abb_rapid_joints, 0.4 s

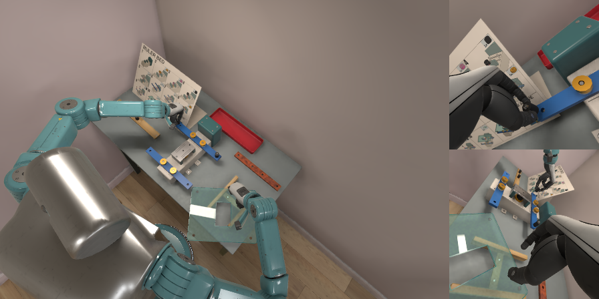R joints 18 65 -9 127 84 -72 -19, 384 -269 172, 0 0 -100, 54 84 0, 25, tips 15 19 124, 15 75 126, 6 43 74. L joints 78 33 -82 91 43 -68 62, 594 142 122, 0 0 -100, -100 4 0, 6, tips 16 -31 124, 16 -59 125, 7 -44 63. Torso joints 319. Base. Camera 109 -297 1120, 42 16 -90, 48 -87 7
T_ROB_R: MoveAbsJ [18.0,65.4,-9.3,127.3,83.7,-71.6,-18.7], vmax, fine, tool0;
T_ROB_R: g_MoveTo 25.3;
T_ROB_R: Set_thumb [14.6,18.7,124.0];
T_ROB_R: Set_index [15.1,74.7,125.6];
T_ROB_R: Set_middle [6.2,43.2,73.6];
T_ROB_L: MoveAbsJ [78.2,33.1,-82.2,91.1,42.7,-67.9,62.0], vmax, fine, tool0;
T_ROB_L: g_MoveTo 5.9;
T_ROB_L: Set_thumb [15.6,-30.7,123.9];
T_ROB_L: Set_index [15.9,-58.9,125.1];
T_ROB_L: Set_middle [6.9,-44.3,63.4];
Set_torso [318.6];
Set_base [0.0,0.0,0.0];

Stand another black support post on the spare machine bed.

T_ROB_R: g_MoveTo 25.5;
T_ROB_R: Set_thumb [14.4,18.5,123.9];
T_ROB_R: Set_index [14.8,74.8,125.7];
T_ROB_R: Set_middle [6.2,43.5,73.1];
T_ROB_L: MoveAbsJ [77.5,31.6,-82.4,90.0,41.5,-67.6,62.8], vmax, fine, tool0;
T_ROB_L: g_MoveTo 0.0;
T_ROB_L: Set_thumb [16.5,-43.1,120.0];
T_ROB_L: Set_index [17.8,-46.8,121.1];
T_ROB_L: Set_middle [6.8,-44.2,63.9];
